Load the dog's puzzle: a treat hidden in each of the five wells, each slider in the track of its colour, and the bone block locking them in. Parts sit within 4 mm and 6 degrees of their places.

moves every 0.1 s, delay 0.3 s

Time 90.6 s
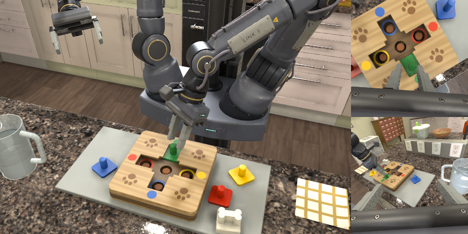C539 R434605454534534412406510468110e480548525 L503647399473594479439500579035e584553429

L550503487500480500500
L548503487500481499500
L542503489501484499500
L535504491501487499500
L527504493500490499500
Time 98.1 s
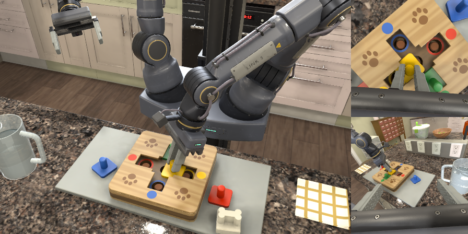C539 R434605454534534412406510468110e480548525 L501654384472595487456500590017e581560417

L507500498
hold
hold
hold
hold
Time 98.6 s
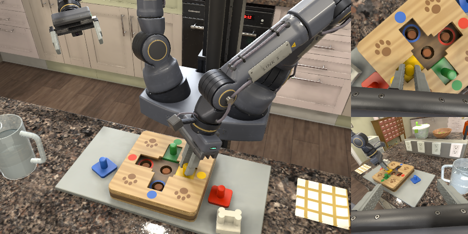C539 R434605454534534412406510468110e480548525 L508654382472595487456500590024e587560419

L501491501
L501483501
L503482500500497500500
L506487497500493500505
L516492492499489501500
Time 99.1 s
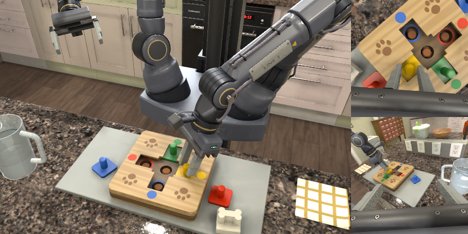C539 R434605454534534412406510468110e480548525 L509652382472595487456500590030e587559419

L526497487499486501500
L534502484500483500500
L535504482500482500500
L532505484499484500500
L525505488499487500500
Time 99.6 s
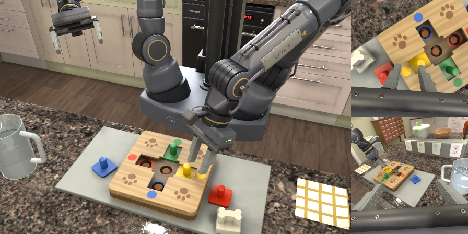C539 R434605454534534412406510468110e480548525 L516648378474595481441500581035e590556425

L517505492499491500500
L510504495500496500500
L505503498500498500500
L502501499
hold
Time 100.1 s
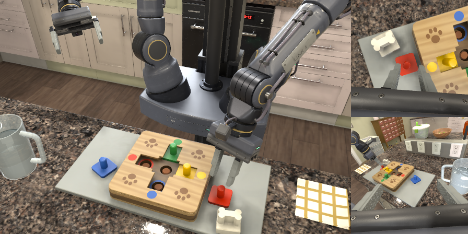C539 R434605454534534412406510468110e480548525 L529650371479594475424500565035e593555429

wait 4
L500500501
hold
hold
hold
L499505500
L499511499
L498516498e498506487
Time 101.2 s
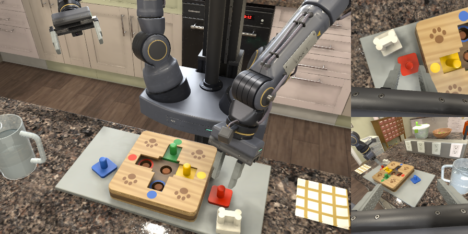C539 R434605454534534412406510468110e480548525 L530651371479594475423500564035e593555429

L499516498
L499514499
L499510500
hold
hold
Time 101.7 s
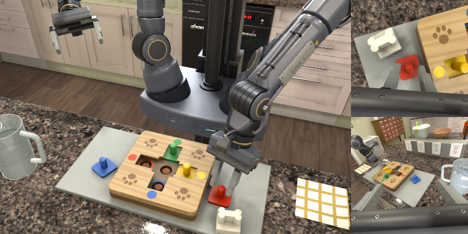C539 R434605454534534412406510468110e480548525 L529658369479595475423500564035e592557424

hold
L501500501500500500465
hold
hold
hold
hold
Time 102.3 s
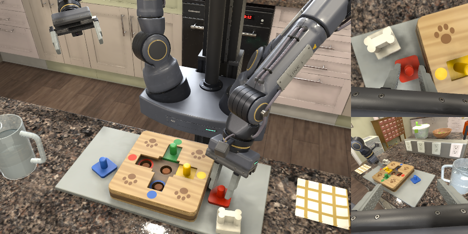C539 R434605454534534412406510468110e480548525 L529660369479594475423500564035e591558423

hold
L500493501
L500482501
L499472501
L497466502
L486467508
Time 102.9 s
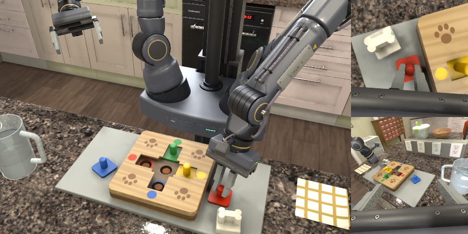C539 R434605454534534412406510468110e480548525 L529659369479595475423500564017e592558423

L471473516
L458482522
L451488525
L451494526
L457499523
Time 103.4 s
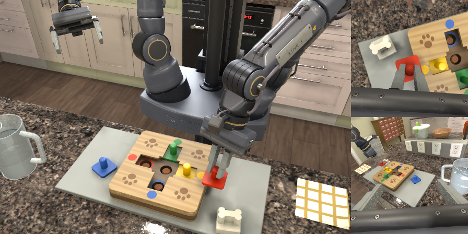C539 R434605454534534412406510468110e480548525 L523644373479594475423500564017e592555429

L465506519
L474513514
L485515509
L494513505
L499508502
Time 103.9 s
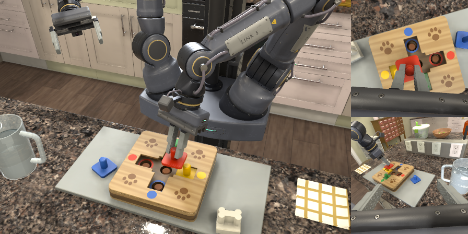C539 R434605454534534412406510468110e480548525 L499642384480595475423501564017e579555424

L501504501
hold
L501500500
hold
hold
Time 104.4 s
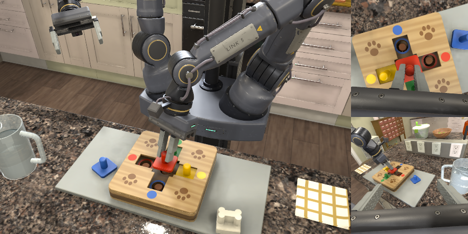C539 R434605454534534412406510468110e480548525 L495648386479595475423500564017e574557422

L501499501
hold
hold
hold
L502499501
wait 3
L500502501
L500505500500501500500
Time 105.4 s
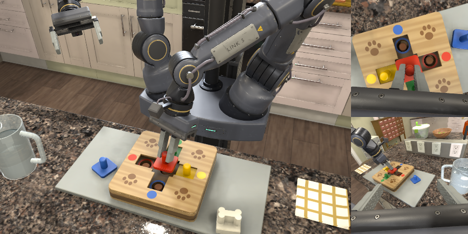C539 R434605454534534412406510468110e480548525 L495648386479594475423500564017e574557422

L501509500
L501512500
L501510501
L501507501
L501503501
L500501501
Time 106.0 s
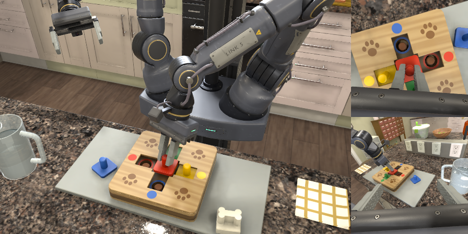C539 R434605454534534412406510468110e480548525 L495652386479595475424500565017e573557421

L495500502
L490499504e493503495
L485499506
L482499507
L481499508
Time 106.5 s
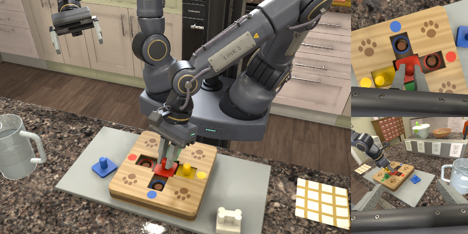C539 R434605454534534412406510468110e480548525 L494654387479595475424500565017e571558420

L481499508
L485499506
L489500505500500500514
hold
hold
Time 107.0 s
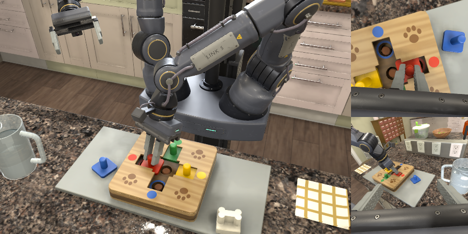C539 R434605454534534412406510468110e480548525 L485654390479595475424500565017e564560418

hold
L501499501
hold
hold
L501491501
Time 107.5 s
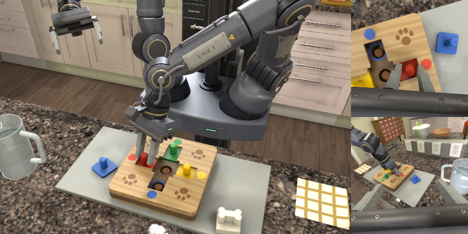C539 R434605454534534412406510468110e480548525 L482654391479595475424500565031e561560418

L500483501500501500505
L497481501500503500500
L491484501500506501500
L477492503499510501500
L464498505499512501500
L457503506499513501500
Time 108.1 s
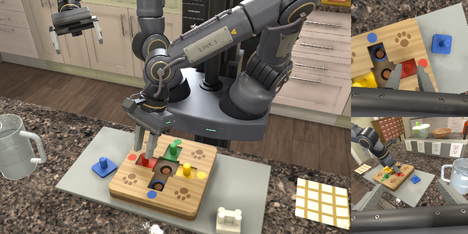C539 R434605454534534412406510468110e480548525 L480648391478595476426500567036e563559419

L460505505499513501500
L467506504499511501500
L474505504500509501500
L483505503500506501500
L491504501
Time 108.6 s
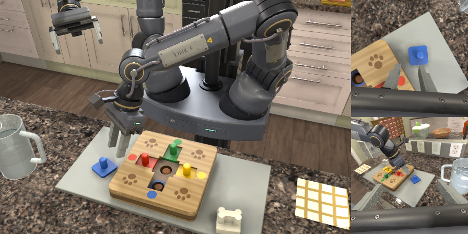C539 R434605454534534412406510468110e480548525 L462649393472594480442500582036e552565415

L496502501499501501500
hold
L501500501
Le501503496
hold
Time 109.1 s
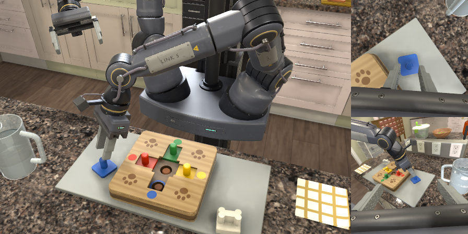C539 R434605454534534412406510468110e480548525 L454651394470594482448500586036e545570413

hold
L500505500
L499511500
L499516499
L499516499
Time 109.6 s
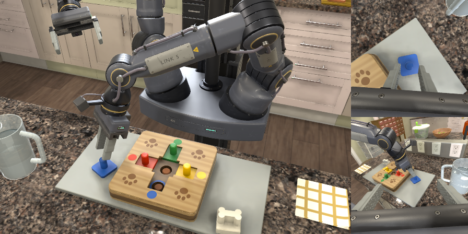C539 R434605454534534412406510468110e480548525 L454651394470594482448500586036e546570412

L500513500
L500509500
hold
hold
hold
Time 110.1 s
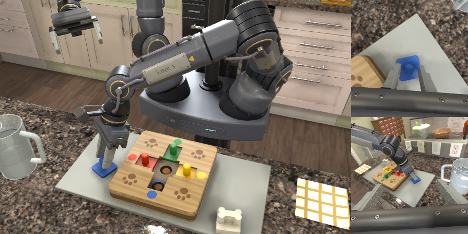C539 R434605454534534412406510468110e480548525 L453659393470594482448500586036e543573411

L501499501500500500464
hold
hold
hold
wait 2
L502494500
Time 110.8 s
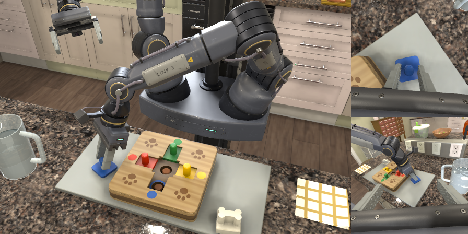C539 R434605454534534412406510468110e480548525 L453660393470594482448500586026e542573411

L502485500
L502475500500498500500
L502470500500495500500
L510471499500493500500
L524475497500491500500
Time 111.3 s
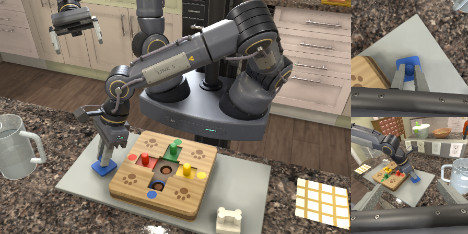C539 R434605454534534412406510468110e480548525 L453657393470594482448500586017e543573411

L539481494500490500500
L549486492500489500500
L554490492500488500500
L554493493500488500500
L550497493500489500500e536488511
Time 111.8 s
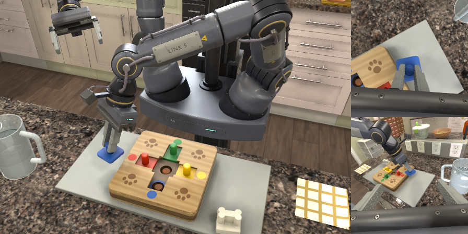C539 R434605454534534412406510468110e480548525 L462644392473594478438500578017e552565416

L545501494500490500500
L534507496501492500500
L525512497500493499500
L515514498500495499500
L507512499
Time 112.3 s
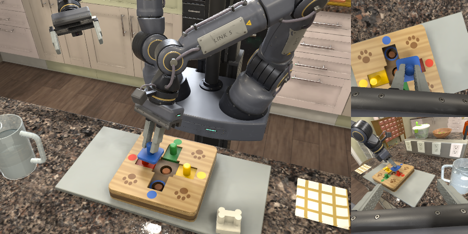C539 R434605454534534412406510468110e480548525 L488642388477593473423500564017e571556422

L503508500500499500500
L501504501
hold
hold
hold
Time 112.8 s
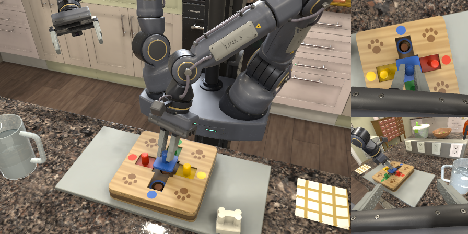C539 R434605454534534412406510468110e480548525 L495648386480594471418500558017e573556423

L501502500
L501505500
L501509500
L500511500
L500510501
L501507501
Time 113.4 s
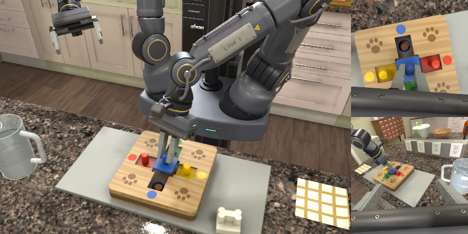C539 R434605454534534412406510468110e480548525 L495649386480594471418500558017e573556422

hold
L501501500
L499500495
L497499490
L496499485
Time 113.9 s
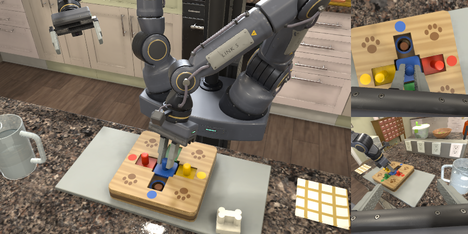C539 R434605454534534412406510468110e480548525 L495654386480594471418500558017e571557421

L494499481
L494500480
L494499481
L496499485
L497499489500500500513
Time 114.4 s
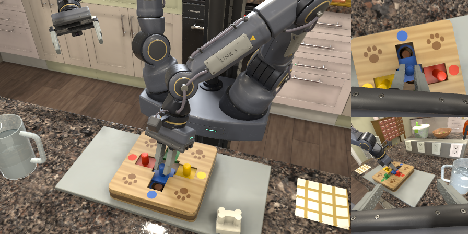C539 R434605454534534412406510468110e480548525 L493654380480594472418500558017e569559418

L499500495
hold
hold
L501499501
hold
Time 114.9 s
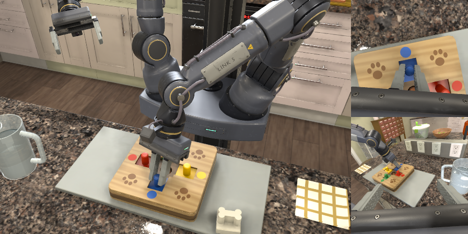C539 R434605454534534412406510468110e480548525 L491654373480594472418500558017e567562414

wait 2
L501491501
L501484501
L502483500500498500500
L505486498500497500537
L515491493500494500500
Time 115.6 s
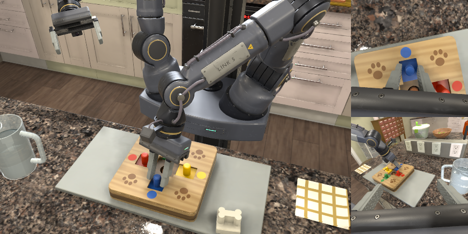C539 R434605454534534412406510468110e480548525 L491653373480594472418500558030e567562415

L527495488500491500500
L539498482500488500500
L547500477500486500500e523497504
L551502475501485500500
L549502476501485500500
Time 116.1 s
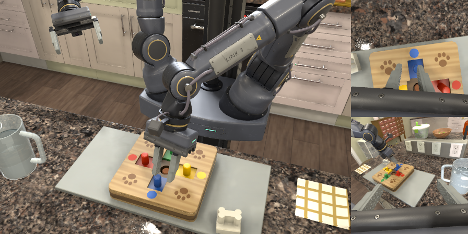C539 R434605454534534412406510468110e480548525 L496647370483594470414500551036e571559417

L543501480500487500500
L537502483500489500500
L531502485500490500500
L525503488500492500500
L516503492
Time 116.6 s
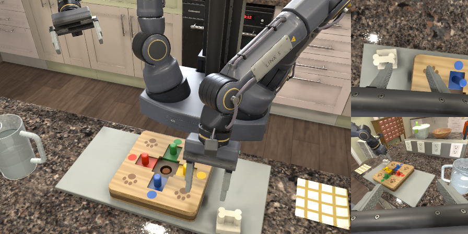C539 R434605454534534412406510468110e480548525 L520648358491594468404500527067e582558420

L510503496500498500500
L504502498
L502501500
hold
hold
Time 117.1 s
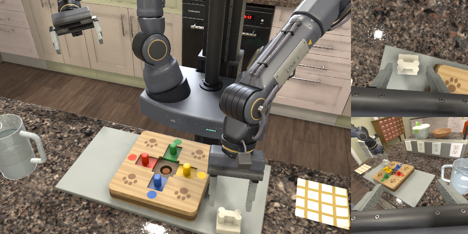C539 R434605454534534412406510468110e480548525 L532650352494594467401500516067e585558420

hold
L500505500
L500512499
L500516498
L500517498
L500513499499499500500
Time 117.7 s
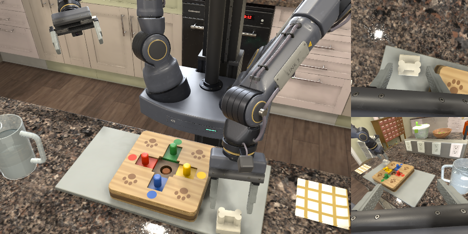C539 R434605454534534412406510468110e480548525 L532651351494594467401499516067e585559420

L501510500
L501504500
hold
hold
L500499501500500500460
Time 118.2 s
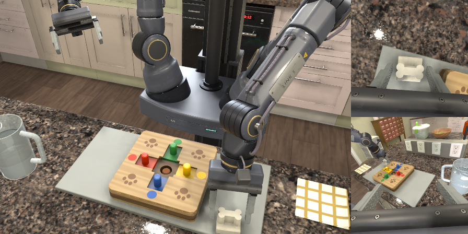C539 R434605454534534412406510468110e480548525 L532659350495594466401500515067e582561416

L500499501500500500460
L500499501500500500460
hold
L500499501500500500460
L501499501500500500490
L501498501500501500490
L500489502500501500490
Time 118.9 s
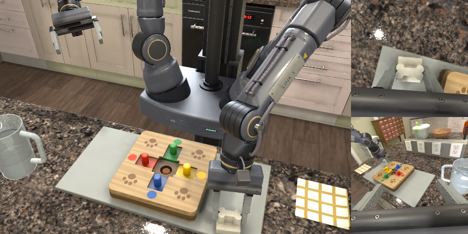C539 R434605454534534412406510468110e480548525 L532659350495594466401500515049e582561416

L498479504
L491470510500501500500
L483466517500503500500
L474472527500504500500
L467481534500505500500
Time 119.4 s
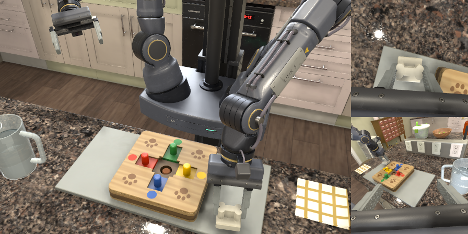C539 R434605454534534412406510468110e480548525 L531653351495594467401500516049e583560418

L463487539500505500500e491495507
L461491540500505500500e489497504
L463493539500505500500
L465495537500504500500
L469498533500504500500
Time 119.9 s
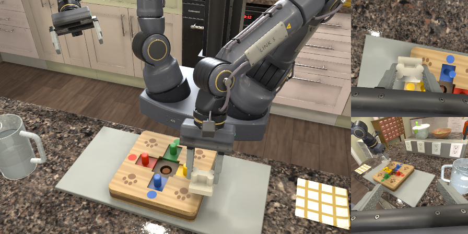C539 R434605454534534412406510468110e480548525 L515642367492594467403500523049e581555424

L473504528500503500500
L481510520501503501500
L488514514
L494513507500502500500
L498510503
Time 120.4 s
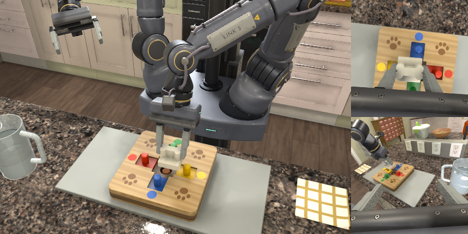C539 R434605454534534412406510468110e480548525 L498642384490594467405501530049e573554426

L500505501
L501502501
hold
hold
hold
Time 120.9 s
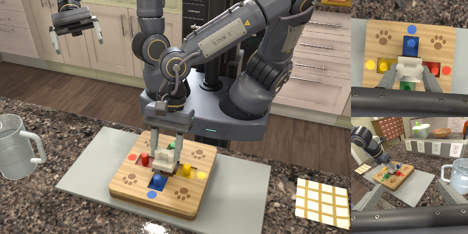C539 R434605454534534412406510468110e480548525 L495647386489594468405500532049e569556424

L501502501
L501505501500499500500
L501509501
L501512501
L501510501
L501507500500500500513
hold
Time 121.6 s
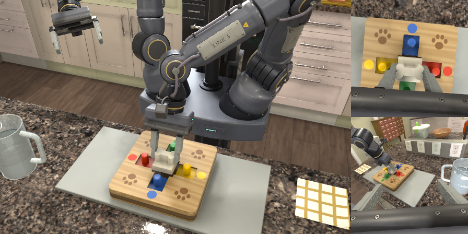C539 R434605454534534412406510468110e480548525 L495649386490594468405500532049e567556423

hold
hold
hold
L501500501
hold
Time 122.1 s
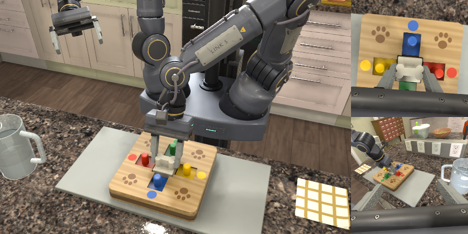C539 R434605454534534412406510468110e480548525 L495653386490594468405501531057e566557422

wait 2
L501490501
L501480501500500500518
L501472501
L502469502
L509468508
